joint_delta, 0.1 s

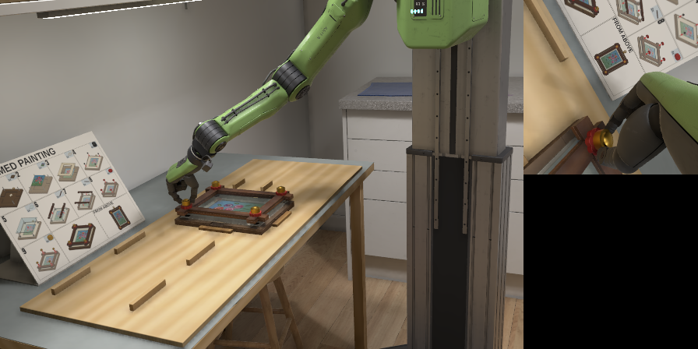R joints 2 41 65 -64 56, 356 -607 81, -29 -15 -94, 46 -89 0, 9, tips 14 29 124, 16 62 125, 6 44 65, -10 42 57. Torso joints 887. Base. Camera 1535 531 648, -77 -56 -30, -57 82 -7

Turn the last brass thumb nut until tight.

R576486423405677491t504517495i502485495m500501498r500501499 B500500500
